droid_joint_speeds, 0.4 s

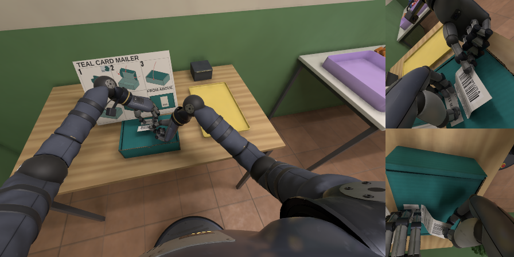R joints 29 13 -34 97 57 -80 170, 528 47 899, 43 88 -21, -41 -3 -91, 0, tips 15 42 123, 17 52 125, 6 45 63, -10 42 56, -22 42 51. L joints 56 16 -48 60 80 -81 -66, 599 61 870, 1 0 -100, 8 100 0, 26, tips 15 -26 124, 21 -68 125, 4 -67 125, -13 -68 121, -27 -70 109. Torso joints 711. Base. Head -15 54. Camera 119 -19 1414, 58 -15 -80, -25 -97 0

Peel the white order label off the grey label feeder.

[0.06, -0.20, 0.06, 0.02, -0.37, -0.42, 0.12, 1.00, -0.001, -0.027, 0.008, -0.003, 0.028, 0.008, 0.000, 0.000, 0.000, 0.000, 0.000, 0.000, 0.000, 0.000, 0.000, 0.00, 0.00, 0.00, 0.00, 0.00, 0.00, 0.00, 0.73, 0.000, 0.000, 0.000, 0.000, 0.000, 0.000, 0.000, 0.000, 0.000, 0.000, 0.000, 0.000, 0.000, 0.000, 0.000, 0.002, 0.000, 0.000, 0.000, 0.00, 0.00]
